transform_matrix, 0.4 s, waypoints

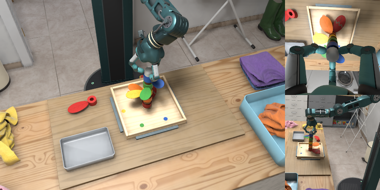R 616 69 233, 0 0 -100, 34 94 0, 35, tips 0 -26 136, 22 13 136, -22 13 136. Camera 1278 -95 966, -61 13 -78, 18 98 3
matrix: -0.942 0.335 0.002 0.616 0.335 0.942 -0.002 0.069 -0.003 -0.001 -1.000 0.233; gripper: 0.035; thumb: 0.000 -0.026 0.136; index: 0.022 0.013 0.136; middle: -0.022 0.013 0.136

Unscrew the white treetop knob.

matrix: -0.937 0.350 0.001 0.616 0.350 0.937 -0.002 0.069 -0.001 -0.001 -1.000 0.233; gripper: 0.028; thumb: 0.000 -0.020 0.136; index: 0.018 0.011 0.136; middle: -0.018 0.011 0.136
